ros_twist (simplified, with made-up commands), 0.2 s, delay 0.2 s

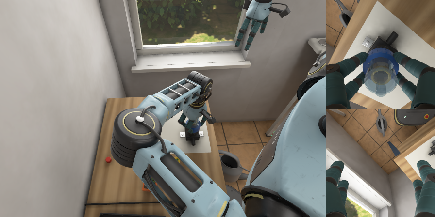R 349 -398 1114, 0 0 -100, 0 100 0, 112, tips 19 -66 131, 19 66 131, -19 66 131, -19 -66 131. L 370 -82 884, -1 0 -100, 25 97 0, 38, tips 19 27 130, 19 -27 130, -19 -28 131, -19 28 130. Base. Camera 164 316 1555, 41 -45 -79, -78 -63 -4

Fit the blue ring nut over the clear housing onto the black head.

right_twist: {linear: {x: 0.000, y: 0.000, z: 0.000}, angular: {x: 0.00, y: 0.00, z: 0.00}}
right_gripper: {position: 0.112}
right_thumb: {thumb_x: 0.000, thumb_y: 0.000, thumb_z: 0.000}
right_index: {index_x: 0.000, index_y: 0.000, index_z: 0.000}
right_middle: {middle_x: 0.000, middle_y: 0.000, middle_z: 0.000}
right_ring: {ring_x: 0.000, ring_y: 0.000, ring_z: 0.000}
left_twist: {linear: {x: -0.001, y: -0.002, z: -0.021}, angular: {x: 0.00, y: 0.00, z: 0.00}}
left_gripper: {position: 0.023}
left_thumb: {thumb_x: 0.000, thumb_y: 0.000, thumb_z: 0.000}
left_index: {index_x: 0.000, index_y: 0.000, index_z: 0.000}
left_middle: {middle_x: 0.000, middle_y: 0.000, middle_z: 0.000}
left_ring: {ring_x: 0.000, ring_y: 0.000, ring_z: 0.000}
cmd_vel: {linear: {x: 0.000, y: 0.000}, angular: {z: 0.00}}
